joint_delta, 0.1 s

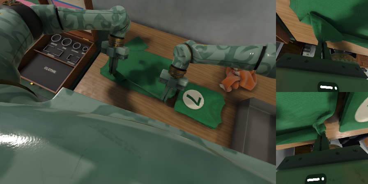R joints 87 14 -115 87 -86 88 -140, 323 -40 57, -62 4 -79, -6 -100 0, 4. L joints 75 43 -89 95 147 -128 96, 354 234 92, -62 3 -78, -5 -100 0, 5. Torso joints 324. Base. Head 20 69. Camera 124 19 554, 34 13 -93, 34 -94 0

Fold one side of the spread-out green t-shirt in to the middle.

R522512488583467427599497 L483553514610447545524501 B500500500
